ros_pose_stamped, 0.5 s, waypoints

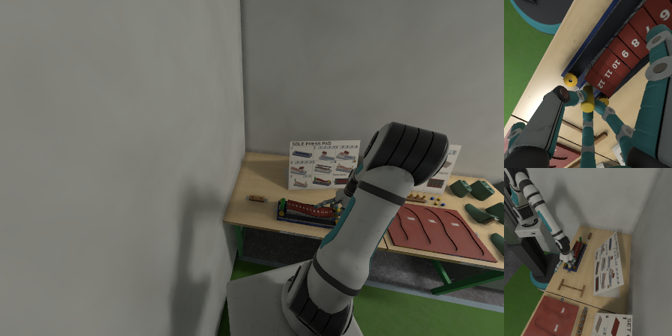R 378 -372 884, 0 -1 -100, 78 -63 1, 15, tips 0 -15 146, 109 -36 131, 9 13 146, -9 13 147, -112 -36 130. Base. Camera 22 166 1634, 70 -16 -69, -23 -97 0
pose: {position: {x: 0.3781, y: -0.3717, z: 0.8845}, orientation: {x: 0.902, y: 0.432, z: -0.001, w: 0.006}}
gripper: {position: 0.0154}
thumb: {thumb_x: 0.0000, thumb_y: -0.0153, thumb_z: 0.1459}
index: {index_x: 0.1092, index_y: -0.0357, index_z: 0.1308}
middle: {middle_x: 0.0091, middle_y: 0.0128, middle_z: 0.1463}
ring: {ring_x: -0.0093, ring_y: 0.0131, ring_z: 0.1466}
little: {little_x: -0.1118, little_y: -0.0362, little_z: 0.1296}
base: {forward: 0.0000, left: 0.0000, turn_left: 0.000}

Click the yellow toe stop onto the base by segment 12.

pose: {position: {x: 0.3781, y: -0.3721, z: 0.8867}, orientation: {x: 0.902, y: 0.432, z: -0.001, w: 0.007}}
gripper: {position: 0.0441}
thumb: {thumb_x: 0.0000, thumb_y: -0.0323, thumb_z: 0.1456}
index: {index_x: 0.1114, index_y: -0.0364, index_z: 0.1288}
middle: {middle_x: 0.0175, middle_y: 0.0243, middle_z: 0.1464}
ring: {ring_x: -0.0177, ring_y: 0.0240, ring_z: 0.1468}
little: {little_x: -0.1115, little_y: -0.0360, little_z: 0.1297}
